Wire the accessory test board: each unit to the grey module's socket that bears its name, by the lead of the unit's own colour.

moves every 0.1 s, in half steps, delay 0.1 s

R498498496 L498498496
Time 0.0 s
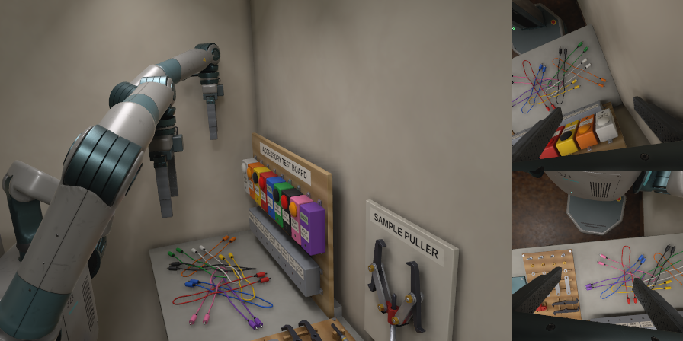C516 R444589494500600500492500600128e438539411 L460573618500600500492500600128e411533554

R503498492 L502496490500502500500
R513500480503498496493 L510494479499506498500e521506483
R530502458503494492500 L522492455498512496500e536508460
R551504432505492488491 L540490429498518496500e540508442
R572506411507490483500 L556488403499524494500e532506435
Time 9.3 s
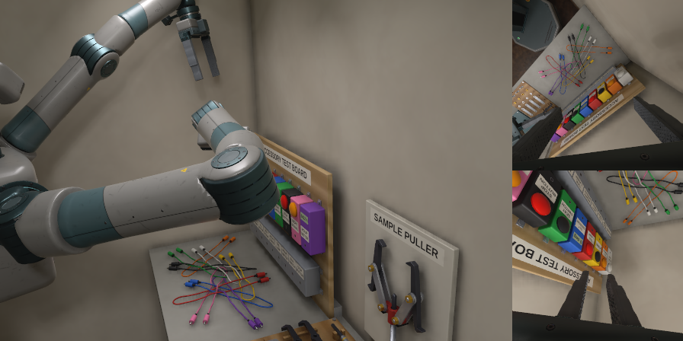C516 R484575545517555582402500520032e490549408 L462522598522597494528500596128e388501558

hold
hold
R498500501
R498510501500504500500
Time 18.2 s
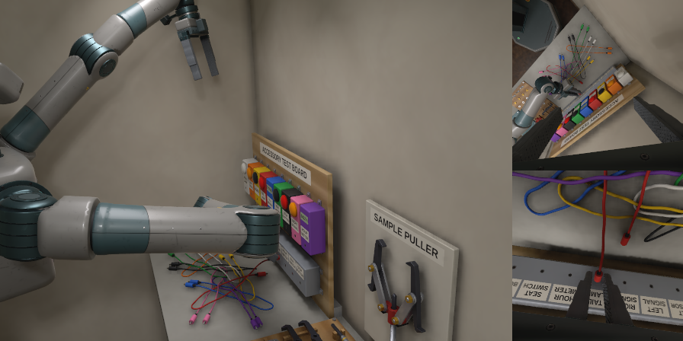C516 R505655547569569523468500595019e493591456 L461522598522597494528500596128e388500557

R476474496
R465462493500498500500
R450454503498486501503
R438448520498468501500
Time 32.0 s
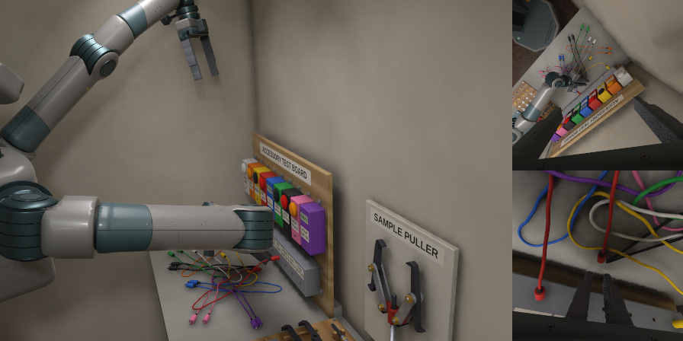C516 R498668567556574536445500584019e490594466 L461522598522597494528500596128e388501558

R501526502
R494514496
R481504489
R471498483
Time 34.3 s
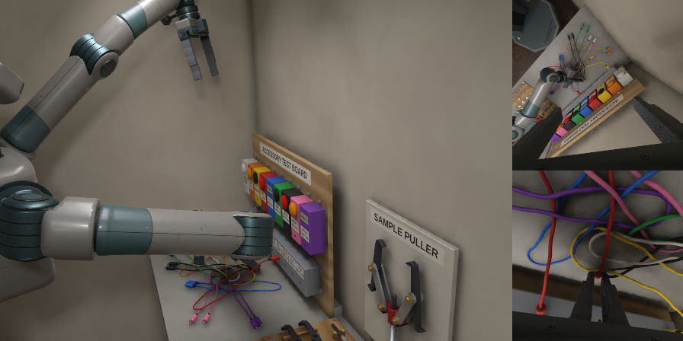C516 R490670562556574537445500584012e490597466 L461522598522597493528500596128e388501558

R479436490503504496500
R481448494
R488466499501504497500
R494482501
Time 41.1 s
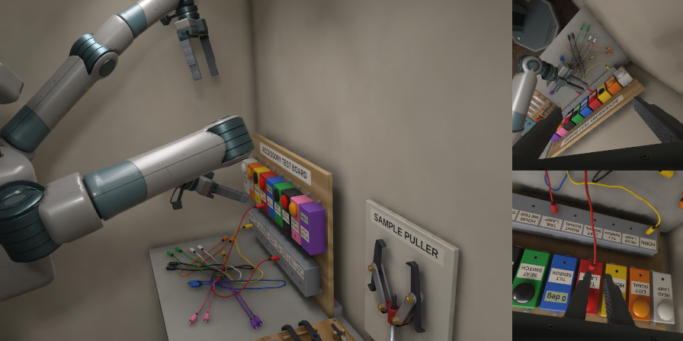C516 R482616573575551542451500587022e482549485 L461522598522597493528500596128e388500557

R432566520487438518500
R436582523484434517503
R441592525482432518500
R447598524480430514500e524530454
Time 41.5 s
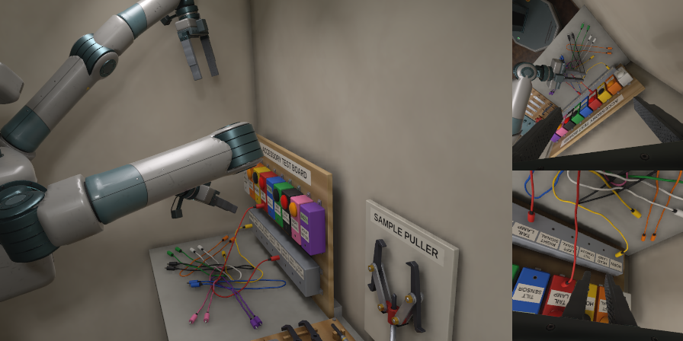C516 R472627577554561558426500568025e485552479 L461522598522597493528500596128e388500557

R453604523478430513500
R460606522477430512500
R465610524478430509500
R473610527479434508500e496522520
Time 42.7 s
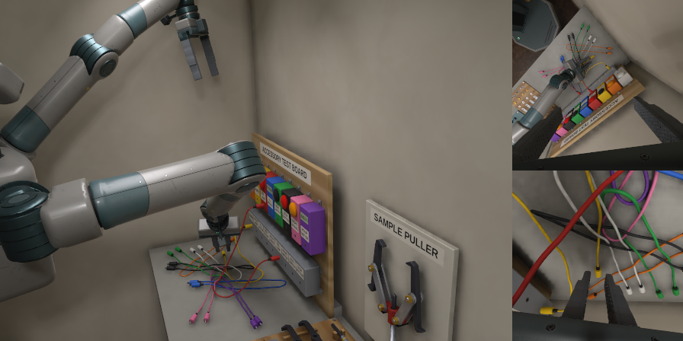C516 R462666588497580560400500496025e486563481 L461522598522597493528500596128e388500557

hold
R496506511
R496516520
R495526527
R496530529
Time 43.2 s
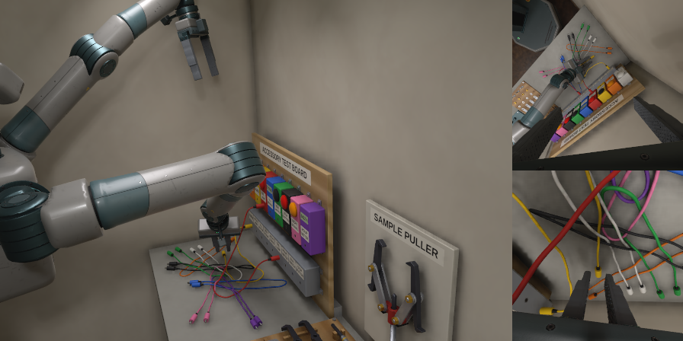C516 R462667590498580560400500496025e485565484 L461522598522597494528500596128e388501558

R495530527
R496526520501500497500
R497516513
hold
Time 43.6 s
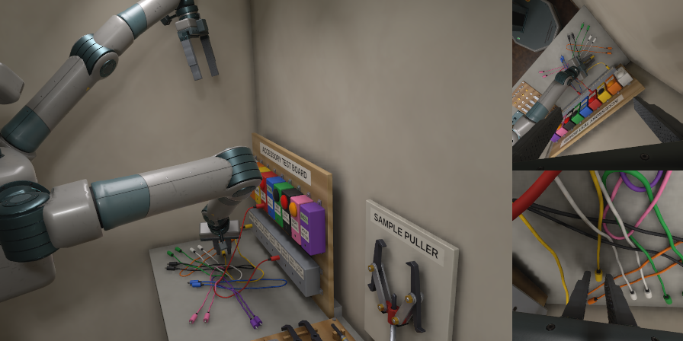C516 R462672594498580560400500496025e483569488 L461522598522597493528500596128e388501558

R498500501500500500500
hold
hold
R496498497500500500474
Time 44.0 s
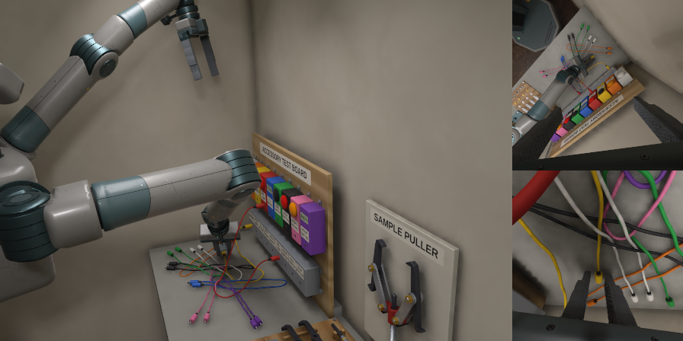C516 R462673595498580560400500496025e483569488 L461522598522597493528500596128e388501558

hold
hold
hold
R498496496
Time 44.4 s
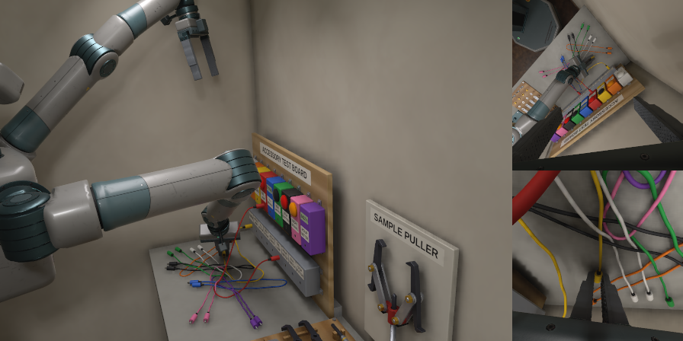C516 R462673595498580560400500496012e483569488 L461522598522597493528500596128e388501558

R498486492
R500474482
R499458471500502500500
R500444464500506500500
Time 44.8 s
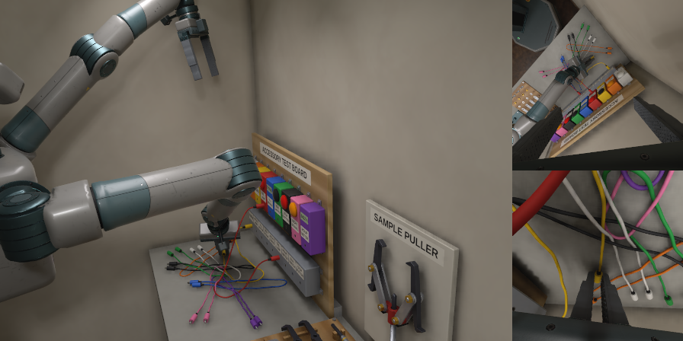C516 R462671593498580560400500496012e484567485 L461522598522597493528500596128e388501558

R502424468500516500500
R505410475502530499500
R509406487502540499500
R514412493502546499500e497466495
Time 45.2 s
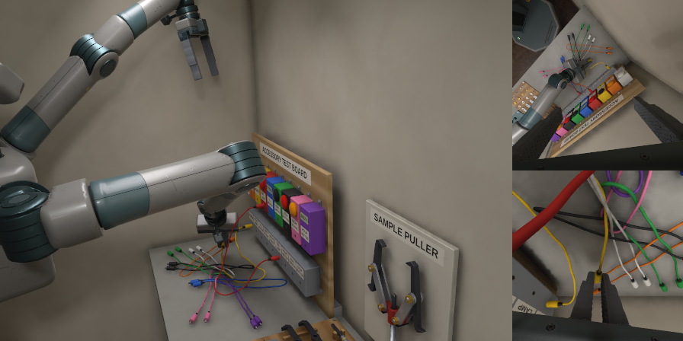C516 R463659588504580560400500507012e487561479 L461522598522597493528500596128e388501558

R521422496502548499500e491468509
R524430499504550498500e489472514
R524438499504548498500
R525440501504548498500
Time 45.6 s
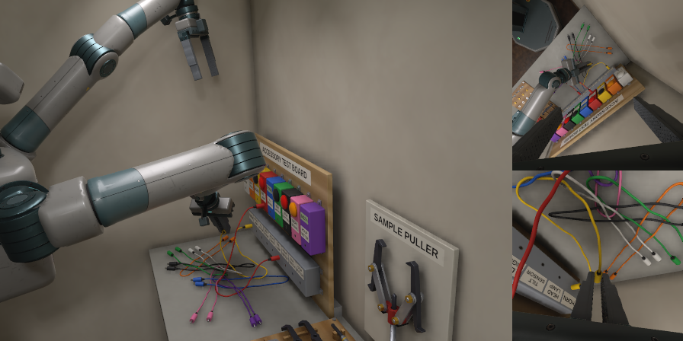C516 R467646588521579558406500534012e485555480 L461522598522597493528500596128e388500557

R524442499502548499500
R523442497502548499500
R523442497501548497500
R523440497501548497500
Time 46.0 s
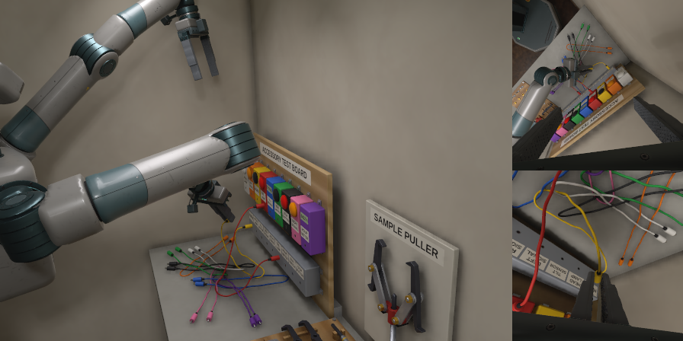C516 R471636588536578551419500559012e482550485 L461522598522597493528500596128e388500557

R525444496501550497500
R525450496502548499500
R526456498502548499500
R529464499501548497500
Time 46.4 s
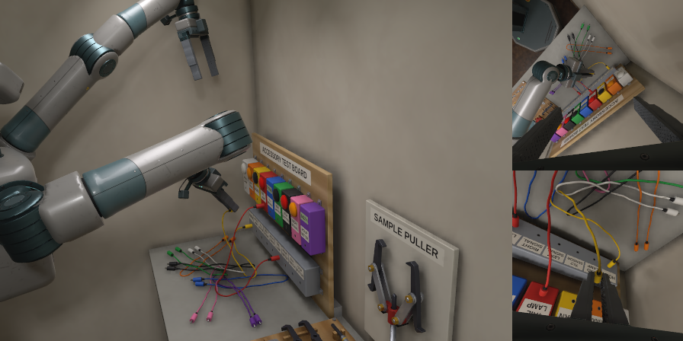C516 R475628587549578540436500577012e479546489 L461522598522597493528500596128e388500557

R531470500501546497500
R534476501501544497500
R533484504501534497500
R531492505501522497500
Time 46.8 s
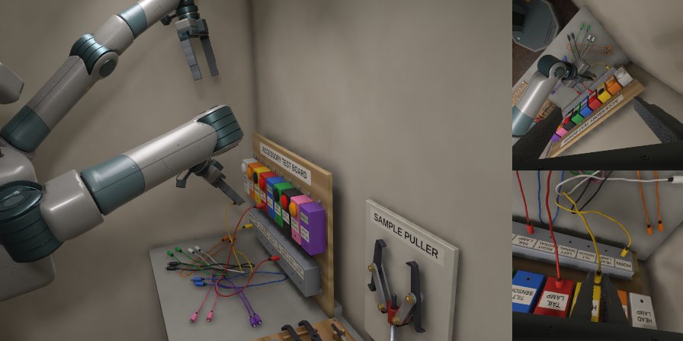C516 R481623588559577525461500592012e473545497 L461522598522597493528500596128e388500557

R521498503
R512500501500504500500
hold
hold
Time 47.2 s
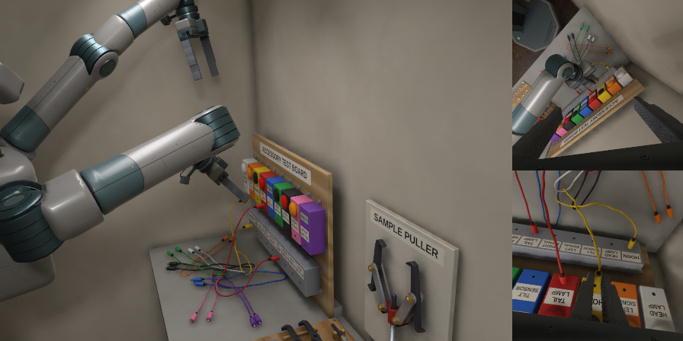C516 R485623589561576521468500595012e472545499 L461522598522597493528500596128e388500557

hold
R507498501
R519498502
R524498504
R524498504
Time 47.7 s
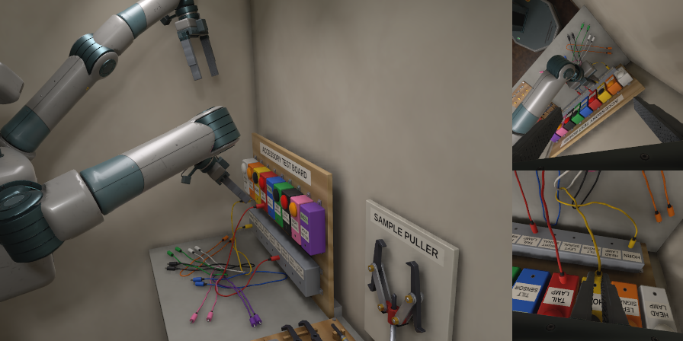C516 R487623589561577520468500595012e472546498 L461522598522597493528500596128e388500557

R521498505
R521498505
R521498505
R523496506
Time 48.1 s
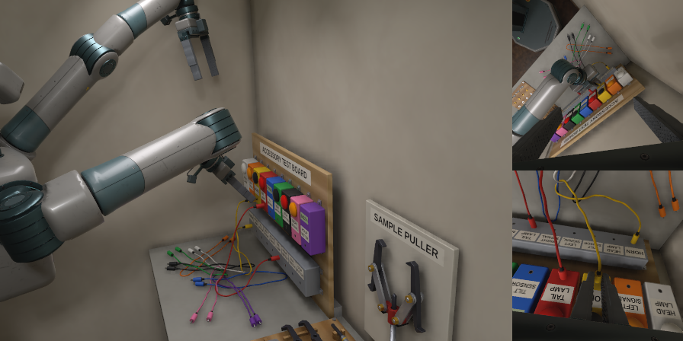C516 R490623590561577520468500595012e473547498 L461522598522597493528500596128e388500557

R521498505
R516498505
R503498501e496496504
R495498498
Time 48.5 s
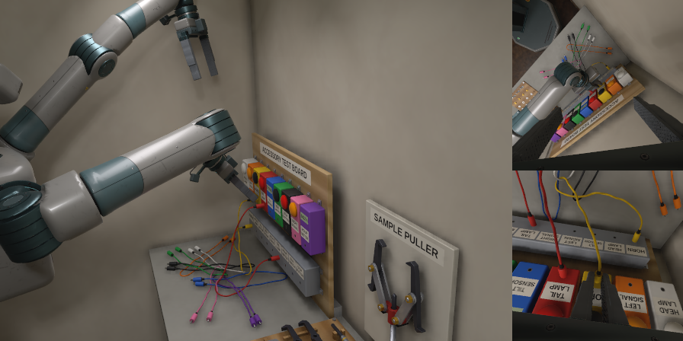C516 R492623590560578520468501595012e473547498 L461522598522597494528500596128e388501558

hold
hold
hold
R495496498
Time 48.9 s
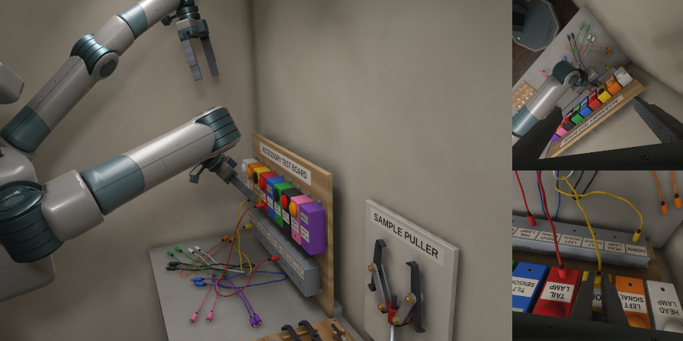C516 R492623590561577520468500595012e472546498 L462522598522597493528500596128e388501558

hold
hold
R495498498500500500510
R495498498500500500507
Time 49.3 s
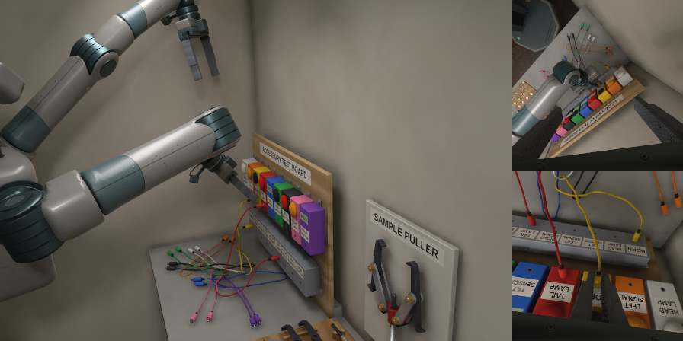C516 R492623590561577520468500595018e472546498 L461522598522597493528500596128e388500557

hold
hold
R494492496
R487484496
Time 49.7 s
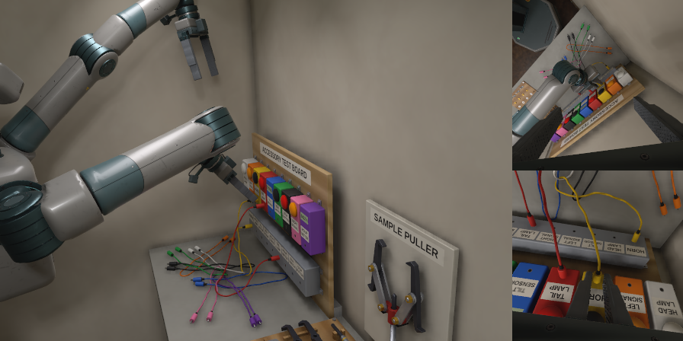C516 R491623590561577520468500595019e472546498 L461522598522597493528500596128e388500557

R475472490
R464464487502496499503
R449462478501488497505
R434470470501472497500
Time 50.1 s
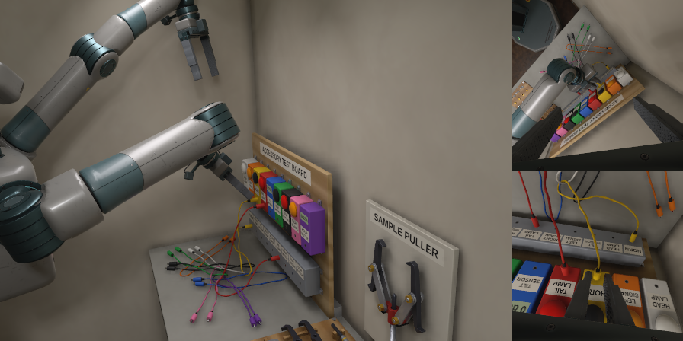C516 R486618589561576522466500594024e472542497 L461522598522597493528500596128e388500557

R428486462502458495500
R430506459503444496500
R438524453503434496504
R446536451503428496500
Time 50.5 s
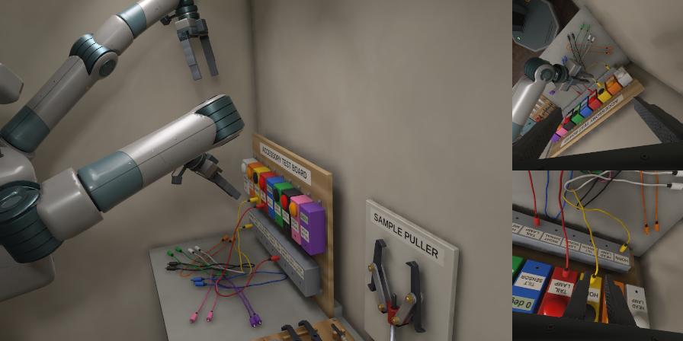C516 R475618582554574540441500580028e478539486 L461522598522597493528500596128e388501558

R453544450503426496500
R457550450504426496500
R459552453505426497503
R462554454505426497500e547550387
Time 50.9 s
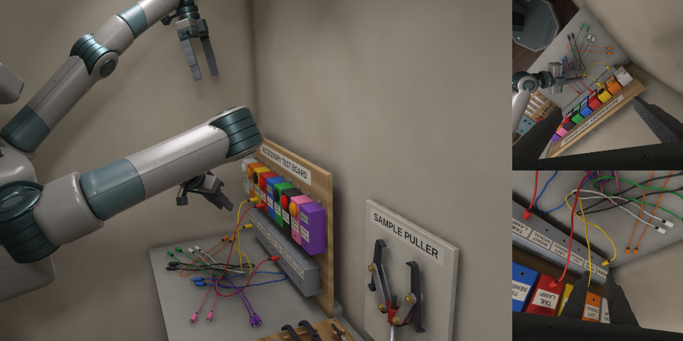C516 R469625575537572559415500553031e485543473 L461522598522597493528500596128e388501558

R462554456508426498500e539548389
R465558457508426498500e532558395
R466558459511426499500e529572396
R468560462512428501500e520556419
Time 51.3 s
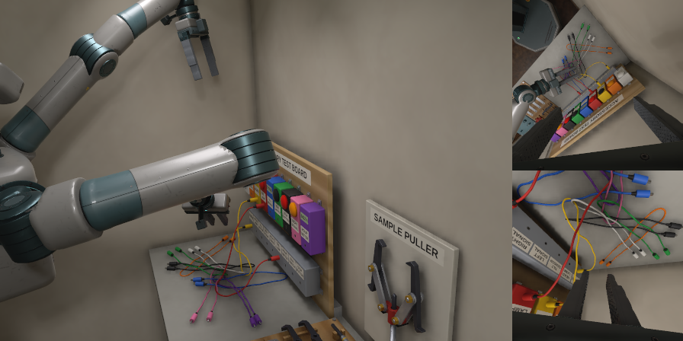C516 R462636567506568573400500507031e494554450 L461522598522597494528500596128e388501558

R470558466513428503503e505508462
R470556466513426503500
R470550466511426504500
R472544467510428502500
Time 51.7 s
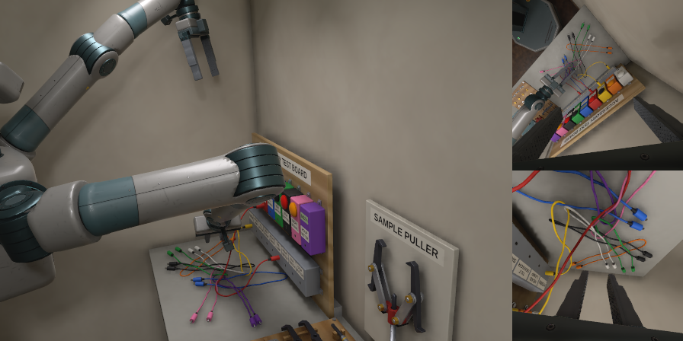C516 R458646561473563573406500466034e494553446 L462522598522597494528500596128e388500557

R471540470506430504500e478462587
R464542469504432503500e486500579
R452554470502438504500e492532573
R436570474501444502500e494554577
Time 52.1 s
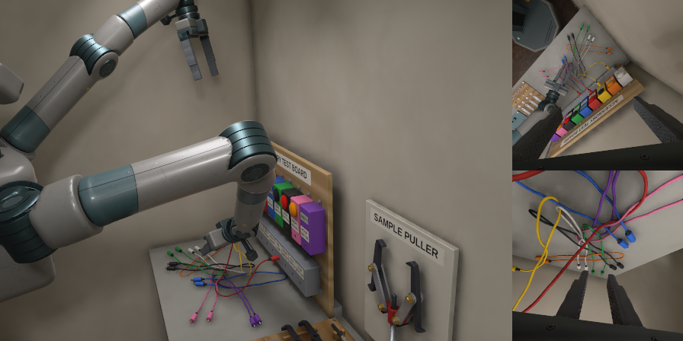C516 R454652557449560562423501436034e492549456 L461522598522597494528500596128e388501558

R433572482501456502500
R445562492500472500500
R466540499500486500500
hold
